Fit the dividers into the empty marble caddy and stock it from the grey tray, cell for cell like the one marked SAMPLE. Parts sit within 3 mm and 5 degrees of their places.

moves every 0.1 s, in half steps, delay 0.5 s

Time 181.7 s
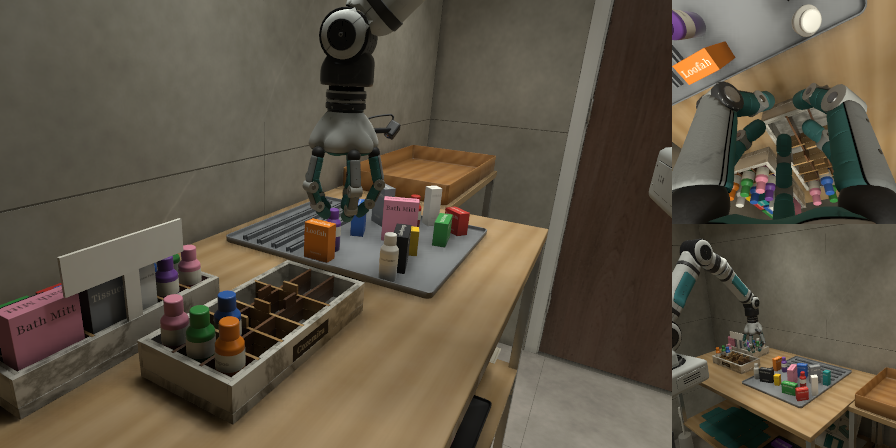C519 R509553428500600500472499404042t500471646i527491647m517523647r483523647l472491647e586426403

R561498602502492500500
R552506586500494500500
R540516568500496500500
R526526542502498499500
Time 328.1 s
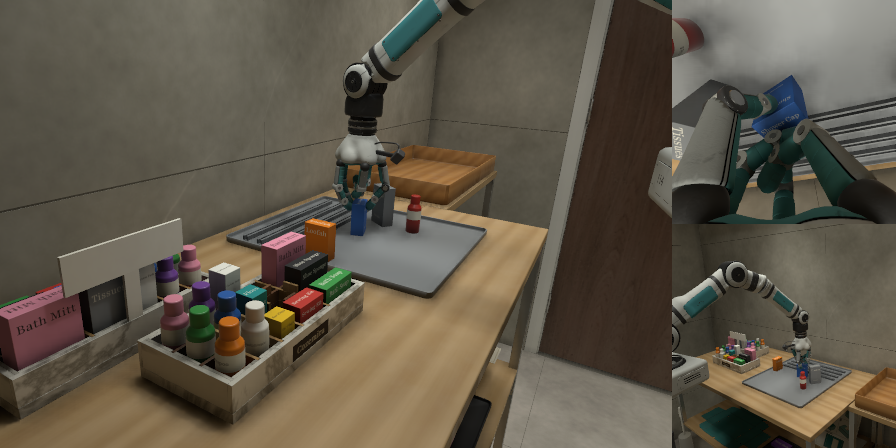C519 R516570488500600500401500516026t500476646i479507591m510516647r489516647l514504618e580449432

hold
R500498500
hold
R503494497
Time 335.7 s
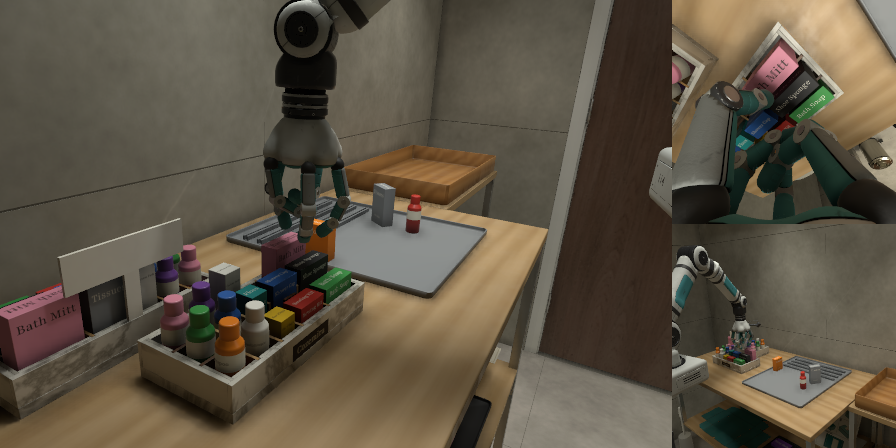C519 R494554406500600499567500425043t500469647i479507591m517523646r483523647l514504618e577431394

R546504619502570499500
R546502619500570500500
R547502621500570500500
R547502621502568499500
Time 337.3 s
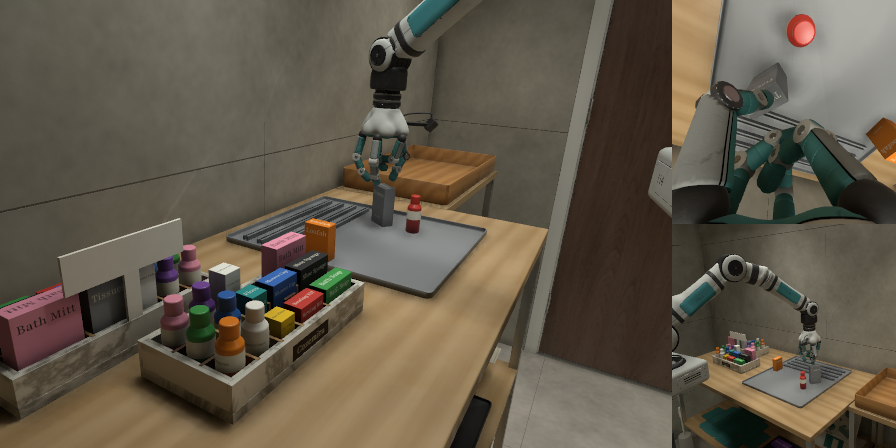C519 R530557503500600499411500453043t500469647i479507591m517523646r483523647l514504618e589445437

R502498499
hold
R501498496
hold
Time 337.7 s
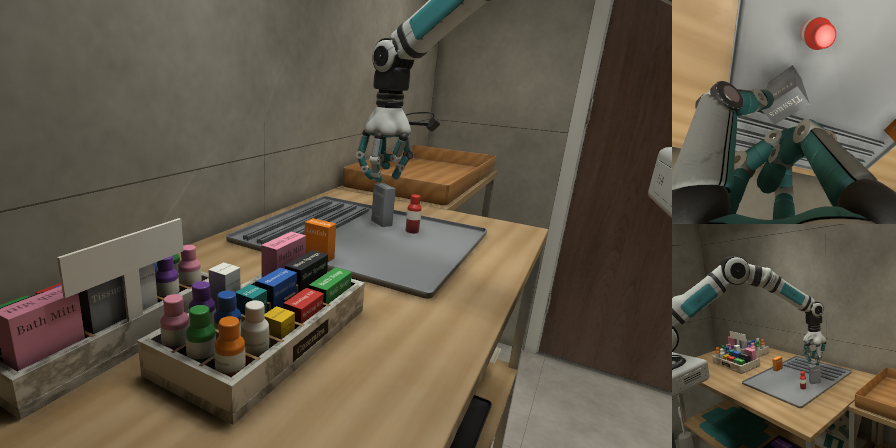C519 R531557506500600500410500457043t500469647i479507591m517523646r483523647l514504618e590445438

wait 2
R501514496
R501530496
R501534496
R500526498
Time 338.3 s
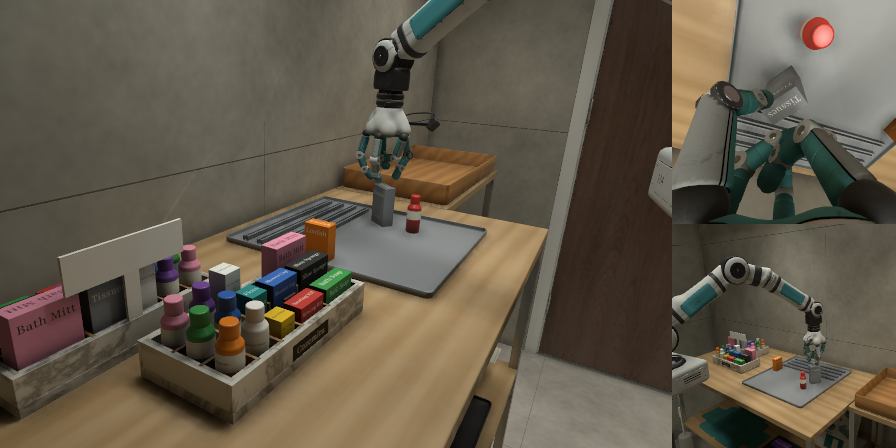C519 R531557505500600500410500457043t500469647i479507591m517523646r483523647l514504618e590445438

R502514499
hold
hold
hold
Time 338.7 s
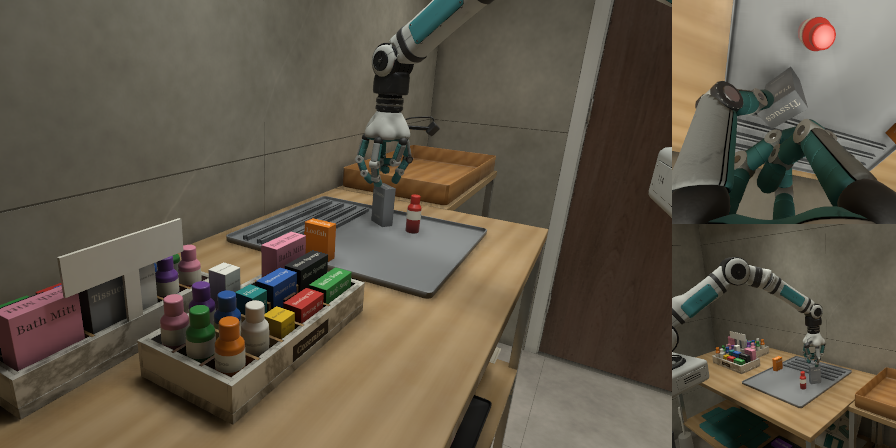C519 R531562505500600500410500457043t500469647i479507591m517523646r483523647l514504618e588448439

Rt500506500m498497501r502497501
hold
hold
Rm498497501r502497500
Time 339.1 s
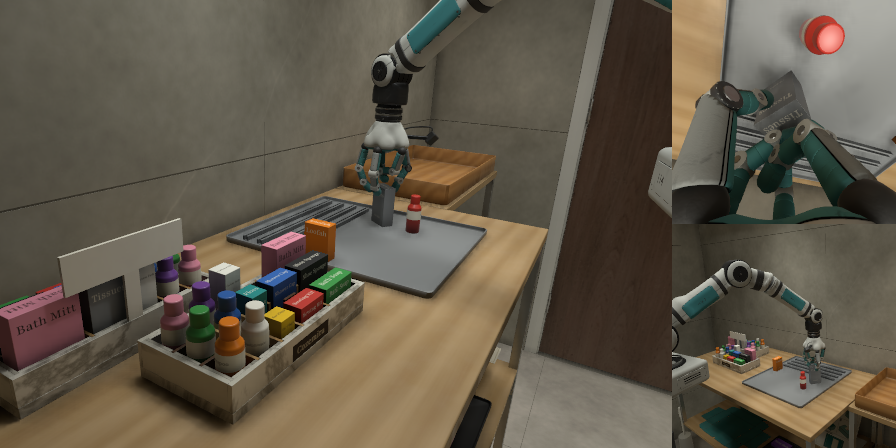C519 R531565505500600500410500457043t500469647i479507591m517523646r483523647l514504618e588448439

Rm498497500r503496499
Rm497497500r503496499
Rm497496499r503496499
Rm497496499r502496499
Rt500502498r503496499
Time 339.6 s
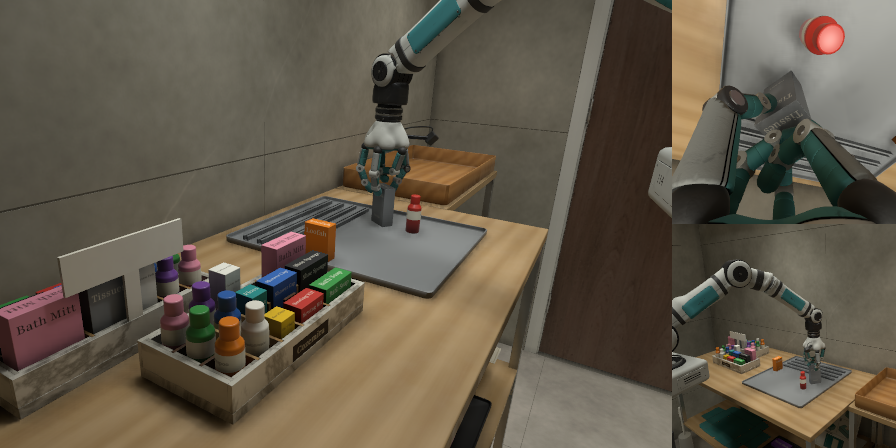C519 R531565505500600500410500457035t500475647i479507591m515521648r485521648l514504618e588448439

Rm498497499r503495499
Rt500503498m498496498r503495498
Rt500506497m497495497r503494497
R500496498t500508497m497495497r502495498
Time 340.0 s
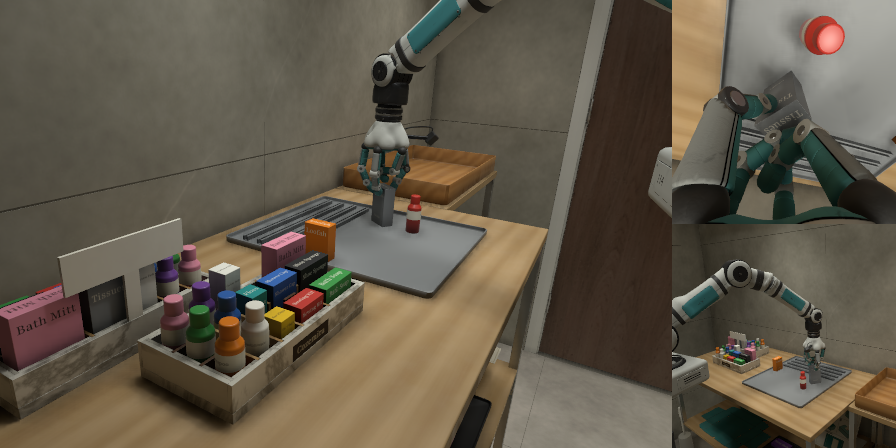C519 R531565505500600500410500457029t500475647i479507591m512517648r488517647l514504618e588448439

R500484498t500510496r502496498
R502470499
R502454499
R502448499
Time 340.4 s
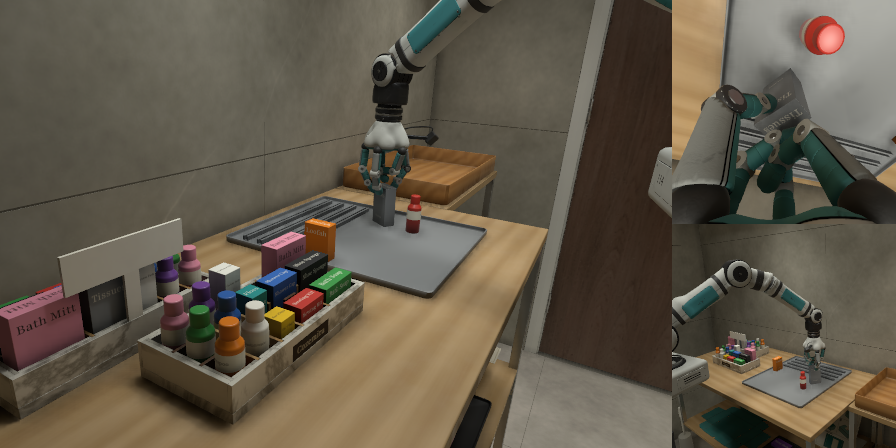C519 R531565505500600500410500457026t500474646i479507591m511515647r489515647l514504618e588448439

R500464498
hold
hold
R502498499
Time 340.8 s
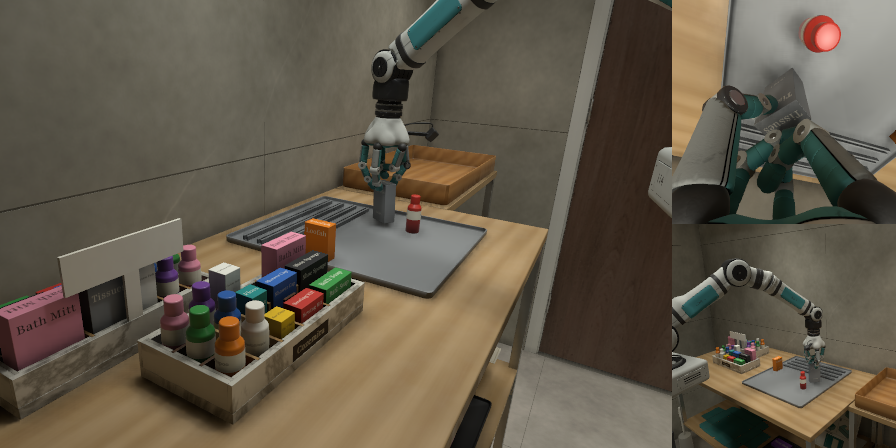C519 R531561505500600500410500457025t500476646i479507591m510515647r489516648l514504618e589446438

R501494496
R497476489500502500500
R490460475500506500500
R476460447500512500500
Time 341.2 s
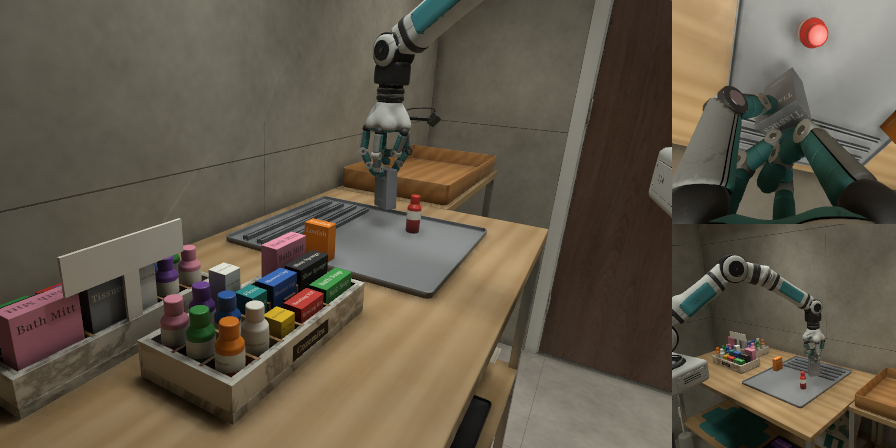C519 R531555505500600500410500457025t500476646i479507591m510516647r489516648l514504618e590444437

R463470418500518500500
R453476401500520500500
R449478394500524500500
R448480390500526500500
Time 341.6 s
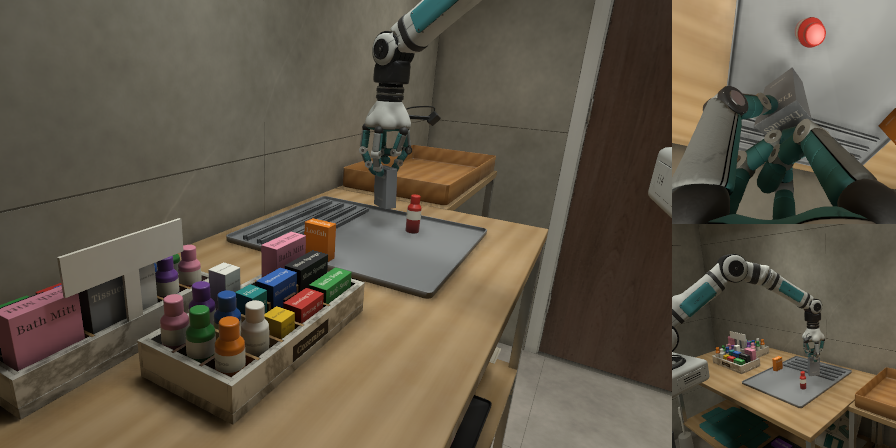C519 R530552503500600500409500458025t500476646i479507591m510516647r489516648l514504618e590441435

R450482390500526500500
R449482392498528500500
R449480392498530501500
R449482392498530501500
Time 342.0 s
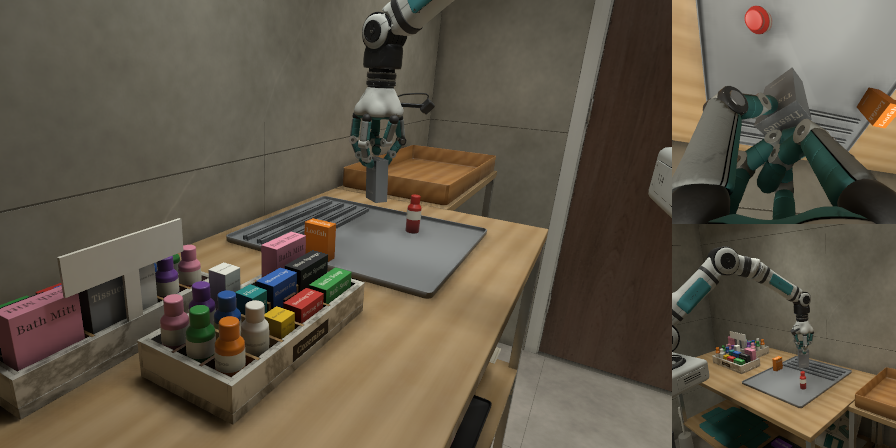C519 R521546486500600500404500471025t500476646i479507591m510516647r489516648l514504618e589434424

R449480392500530502500
R449482394500530500500
R449482394498528500500
R449482394498528501500
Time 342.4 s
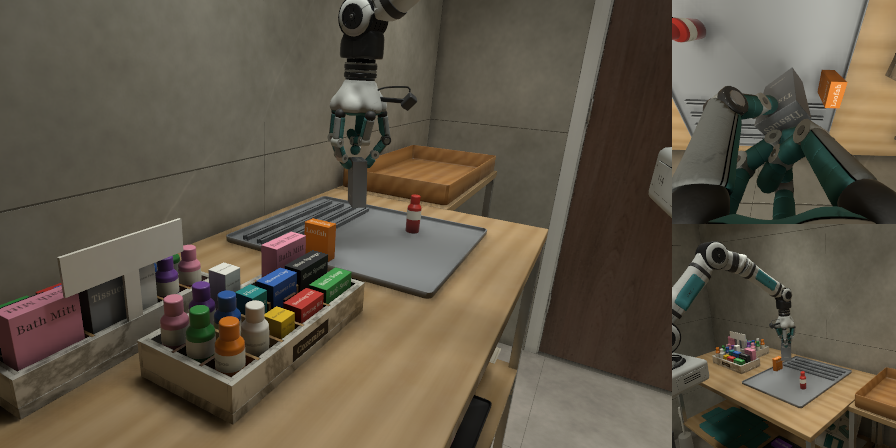C519 R510542462500600500400500492025t500476646i479507591m510516647r489516648l514504618e586430413

R451480393500528502500
R451480393500528500500
R451480395498526500500
R451482401498524501500
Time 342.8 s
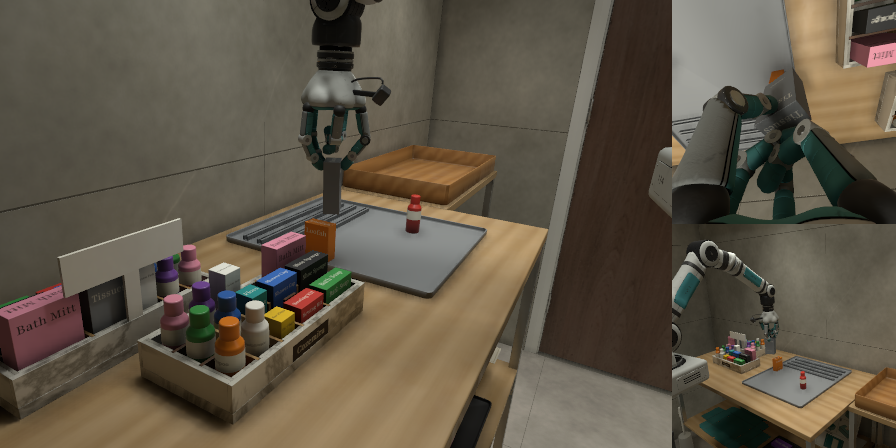C519 R498538438500600501401500515025t500476646i479507591m510516647r489516648l514504618e582429403

R457486409498520501500
R464496423500516502500
R472508439500512502500
R483518463498508501500
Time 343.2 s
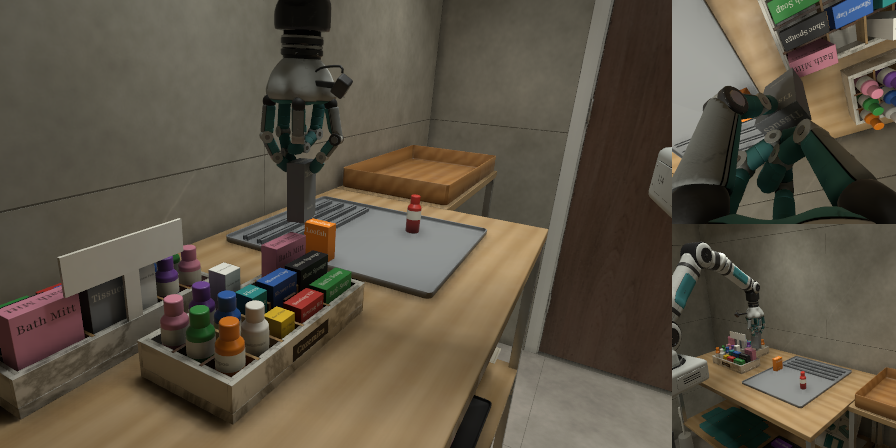C519 R486534414500600501406500535025t500476646i479507591m510516647r489516648l514504618e577431394

R494524484
R501516496
hold
hold
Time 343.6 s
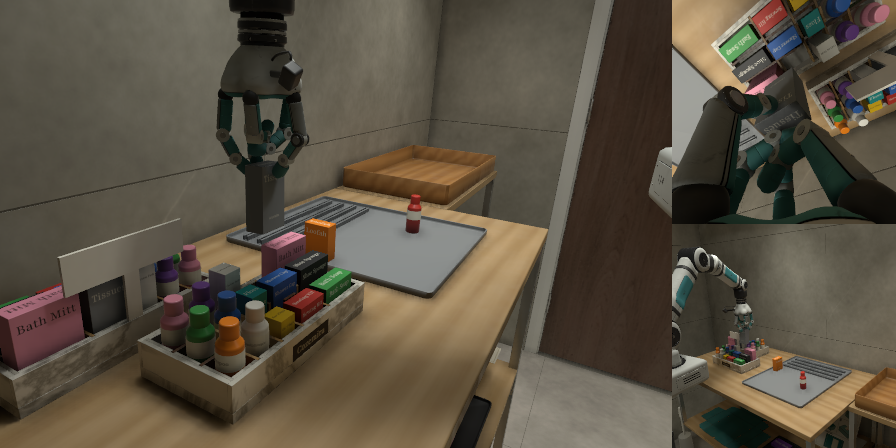C519 R477533395500600501412500548025t500476646i479507591m510516647r489516648l514504618e572435387

hold
hold
hold
R503498503
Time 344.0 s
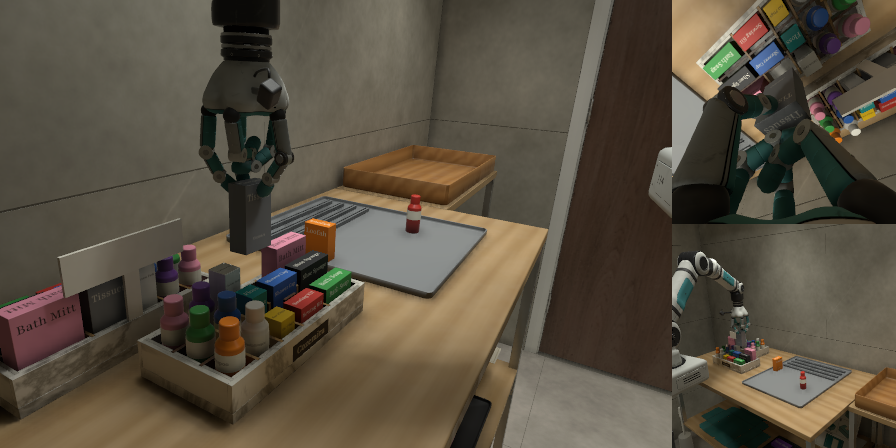C519 R475537391500600500414500550025t500476646i479507591m510516647r489516648l514504618e571437386

R503498505
hold
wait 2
R504516501504502499500
R504540501506502500500
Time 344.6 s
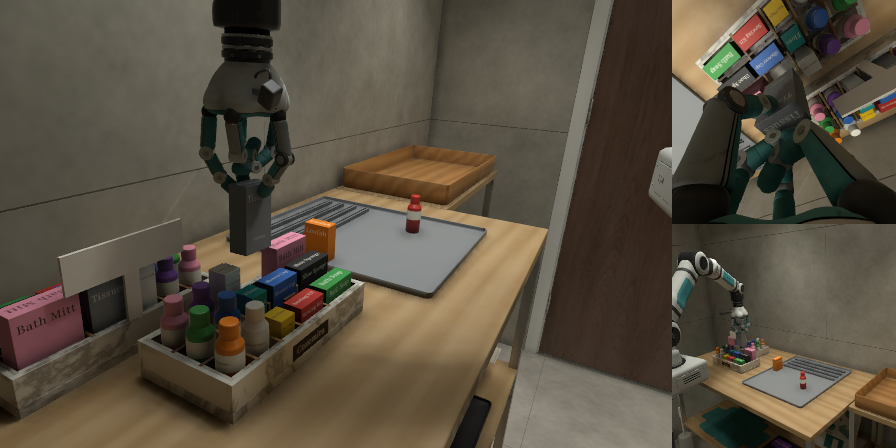C519 R475537391499600499414500550025t500476646i479507591m510516647r489516648l514504618e571437386

R502564499506502500500
R500576500508502502500
R502576500
R504566501
R504548501
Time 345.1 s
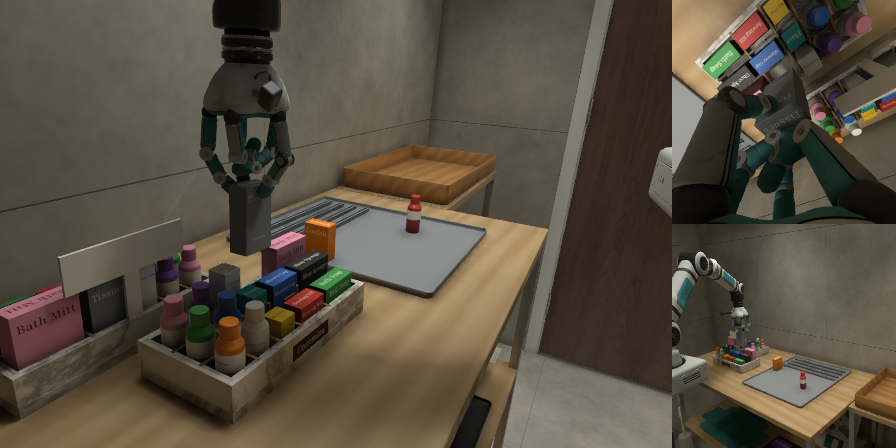C519 R475540391500600501414499551025t500476646i479507591m510516647r489516648l514504618e569439386

R504532501
R504516501
hold
Rt500501500m501499500r500499499
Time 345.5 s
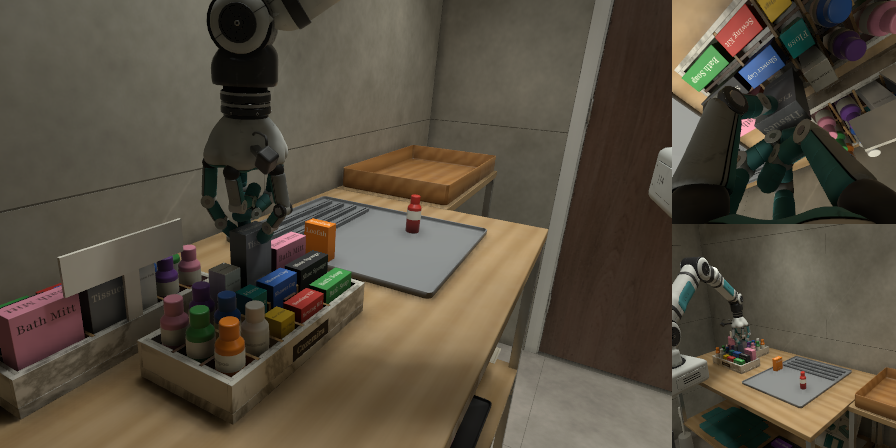C519 R475556391500600505415497552025t500476646i479507591m510516647r489516648l514504618e564445385

Rt500502499m501498500
Rt500494500m503502500r497502500
Rt500494500m503502500r497502500
Rt500494500m503502500r497502500
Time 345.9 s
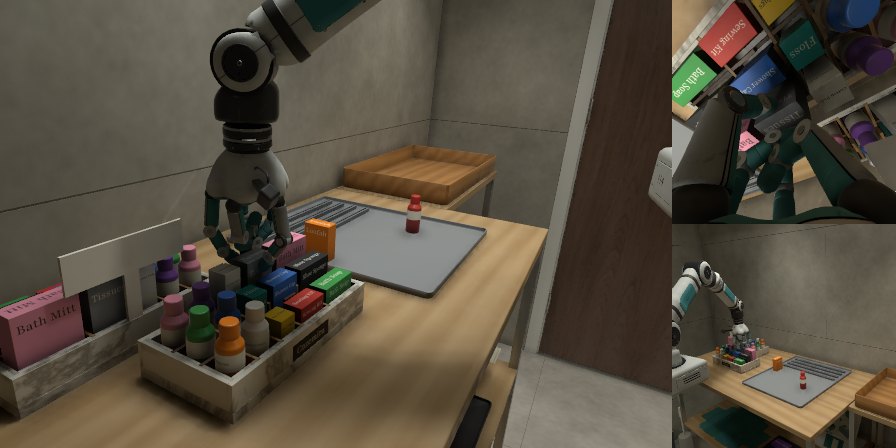C519 R475562391499600505414497552025t500476646i479507591m510516646r489516648l514504618e563447385

Rt500496500m502503500r498503500
R502496500t500499500m502503500r498503500
Rm502503500r498503500
Rm502503500r498503500
Rm502503500
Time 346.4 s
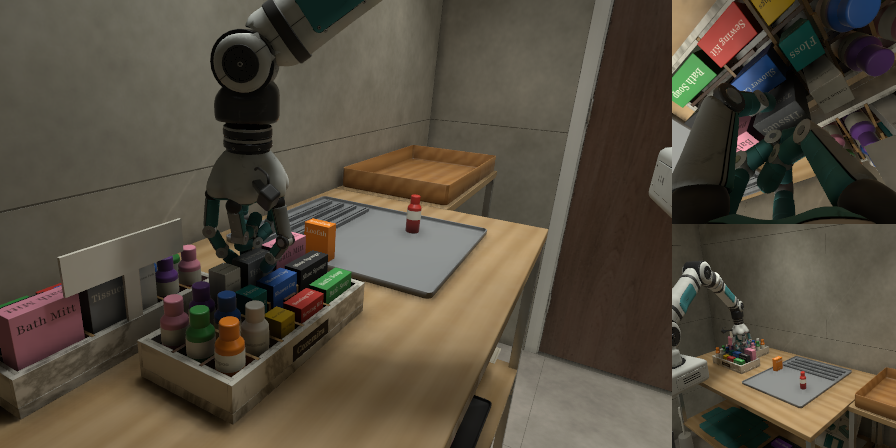C519 R475563391499600505415497552033t500471646i479507591m513517647r487518647l514504618e563447385

hold
hold
R502484500
R502468500
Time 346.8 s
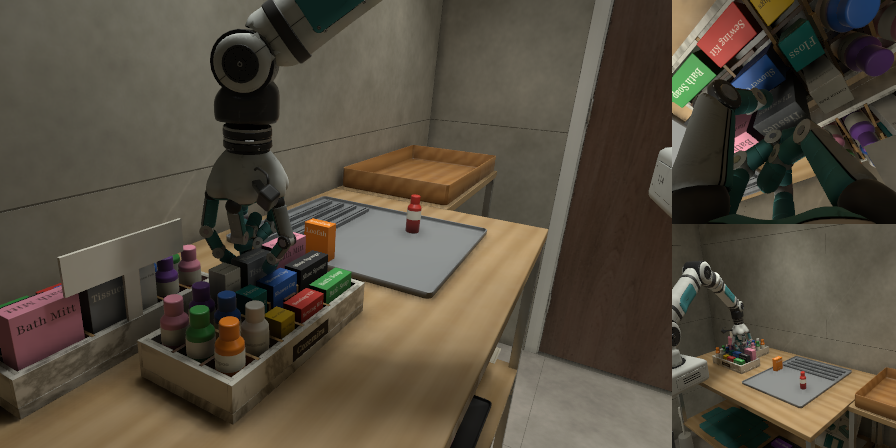C519 R475563391499600505415497552039t500469646i479507591m515520647r484521647l514504618e563447385

R504456501
R507452498
R514450479498500500500
R526450455496500499500
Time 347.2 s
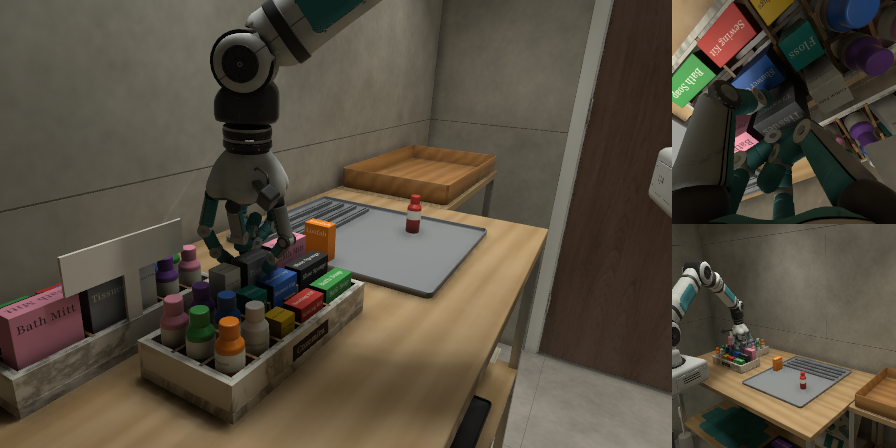C519 R475562391499600505415497552042t500469646i479507591m517523647r483522647l514504618e563447385

R533450444494500499500
R533450444494500499500
R527460457494500499500
R520472470
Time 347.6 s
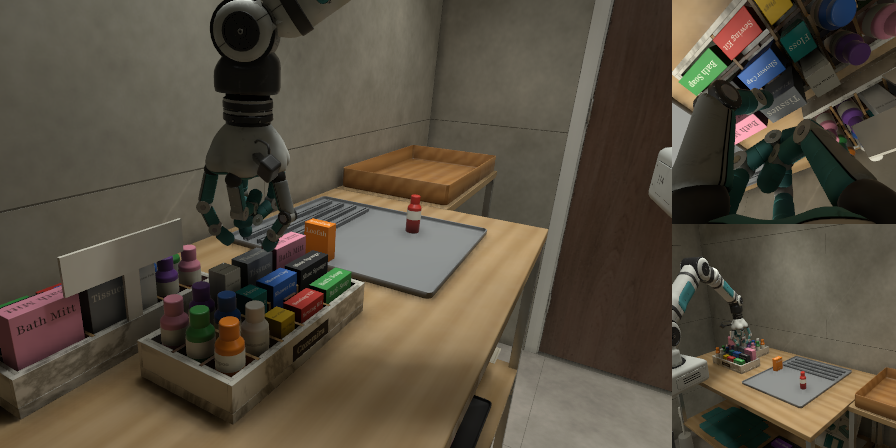C519 R476552389499600505414497552042t500469646i479507591m517523647r483522647l514504618e567441384

R510484484498500500500
R505494495
hold
hold
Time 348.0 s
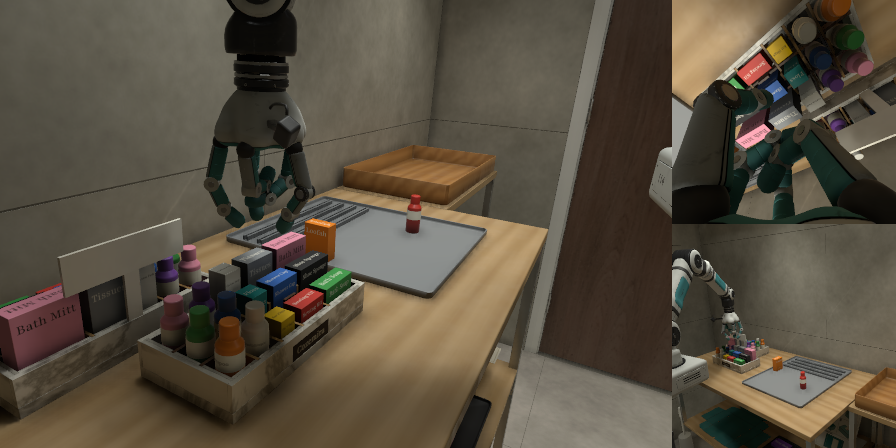C519 R482542377500600501414499552042t500469646i479507591m517523647r483522647l514504618e574434380

Rt500502500i511496526m501501500r499501499l488496513
Rt500498500i544485552m503504500r497504499l457486528
Rt500494501i549484549m505506500r495507500l456486526
Rt500491500i543486530m506508500r494509500l468490513
Rt500489500i531490511m506509500r494509500l477493504
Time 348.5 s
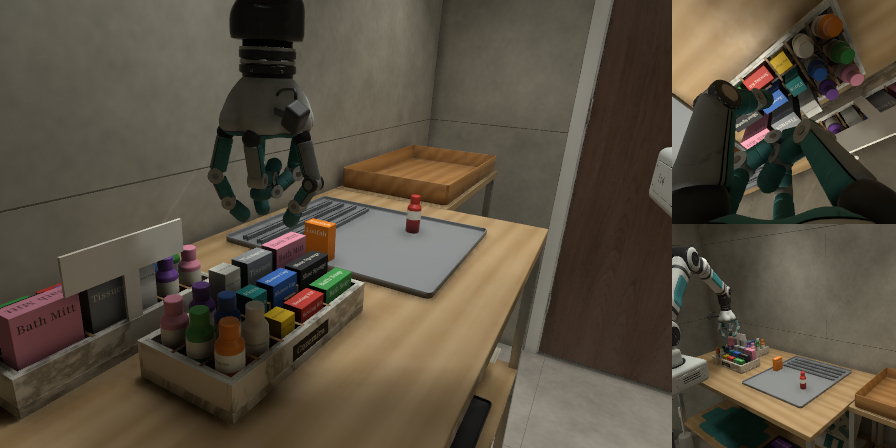C519 R483541375500600500414500552042t500469646i479507591m517523647r483522647l514504618e575432380

Rt500489500i523492505m507510500r493510500l482494502
Rt500489500i519493502m507510500r493510500l484495501
Rt500489500i515495501m507510500r493510500l487496500
Rt500489500i513496500m507509500r493509500l488496500
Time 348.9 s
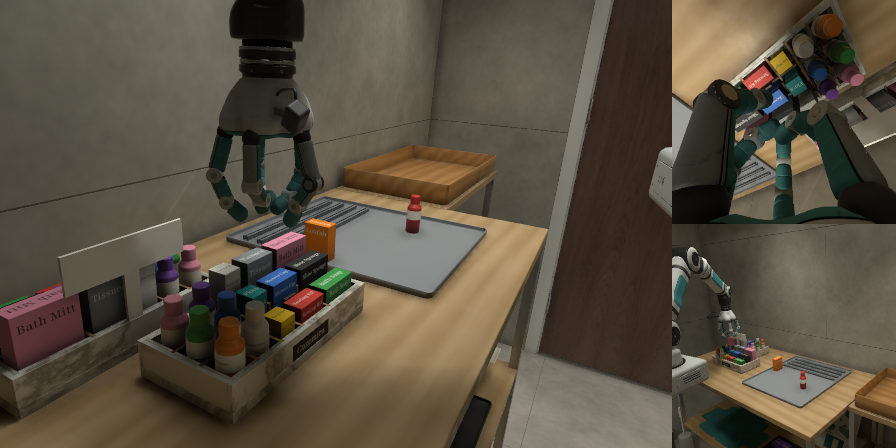C519 R483541375500600500414500552052t500466647i516495640m520527647r480527647l477492644e575433380

Rt500489500i512496500m507509500r493509500l488496500
Rt500489500i511496500m507510500r493510500l488496500
Rt500489500i511496500m507510500r493510500l489496500
Rt500489500i511496500m507510500r493510500l489497500
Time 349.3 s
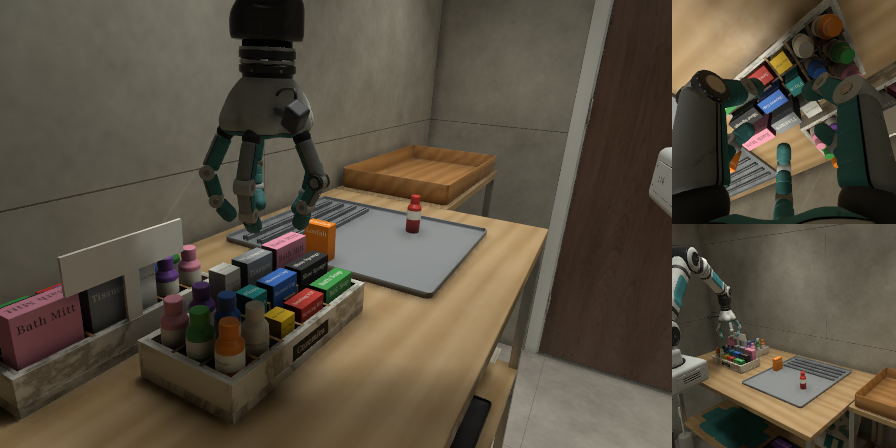C519 R483541375500600500414500552079t500452647i544486647m528538647r472538647l456485647e575433380

Rt500490500i511496500m507509500r493509500l489497500
Rt500493500i511497500m507509500r493509500l489497500
Rt500491500i511497500m506509500r494509500l489496500
Rt500488499i511497499m506509499r494509499l489496499
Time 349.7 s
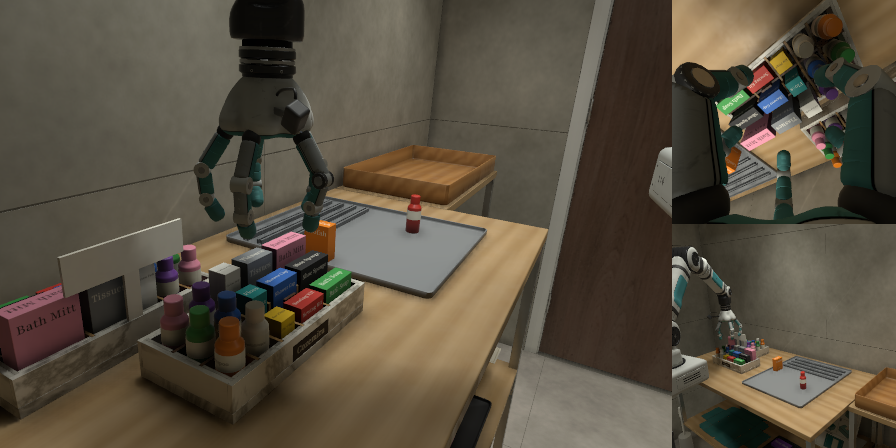C519 R483541375500600500414500552107t500438647i558481647m536550647r464550647l441481647e575433380

Rt500486500i510497500m506509500r494508500l490496500
Ri508497500m505507500r495507500l492497500
Ri505498500m503504500l495499500
Rt500498500r499502500
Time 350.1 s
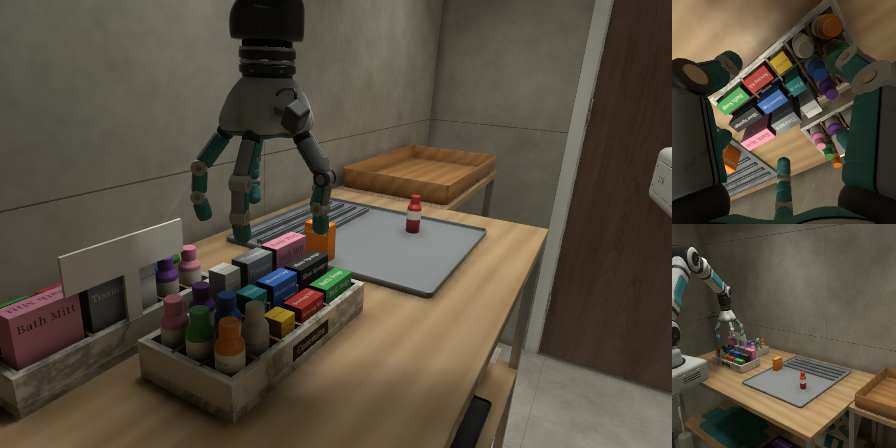C519 R483541375500600500414500552134t500426647i572477647m545561647r455561647l428477647e575433380

hold
hold
hold
hold
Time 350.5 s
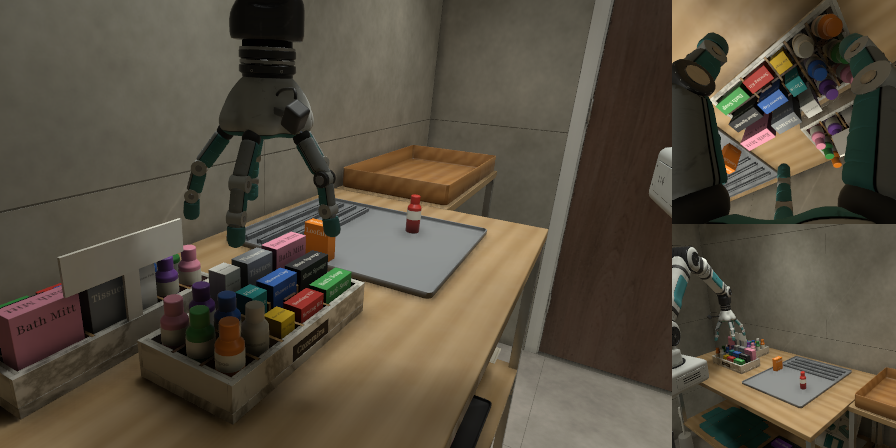C519 R483541375500600500414500552158t500411647i585473647m552572647r448572647l415472647e575433380

hold
hold
hold
hold
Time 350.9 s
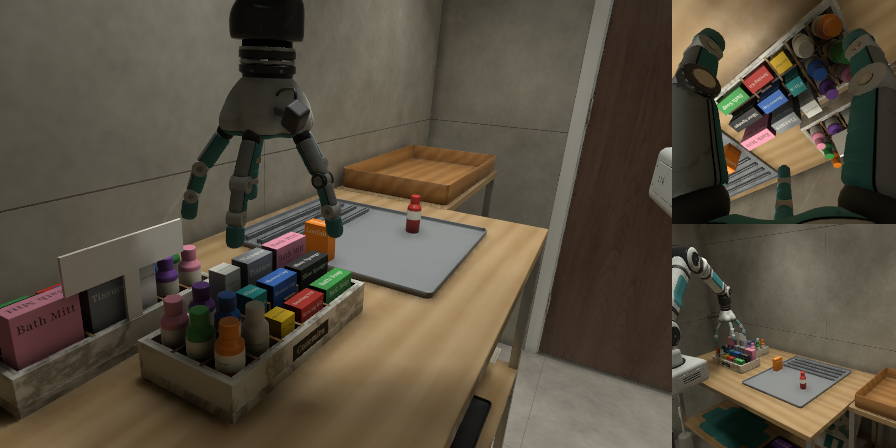C519 R483541375500600500414500552158t500409647i586472647m553573647r447573647l414472647e575433380

hold
hold
hold
hold
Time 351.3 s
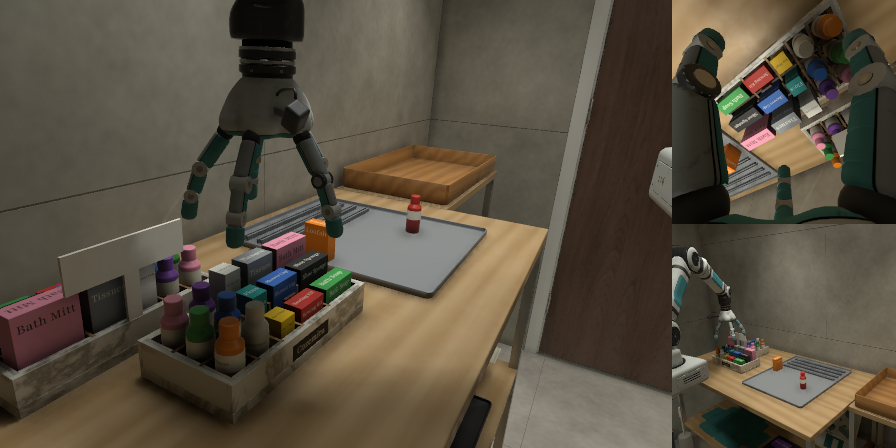C519 R483541375500600500414500552158t500409647i586472647m553573647r447573647l414472647e575433380

hold
hold
hold
hold
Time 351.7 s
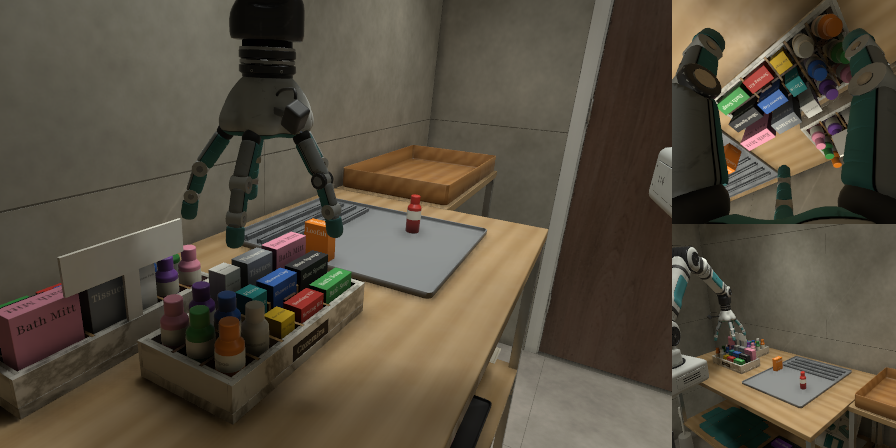C519 R483541375500600500414500552158t500409647i586472647m553573647r447573647l414472647e575433380

done
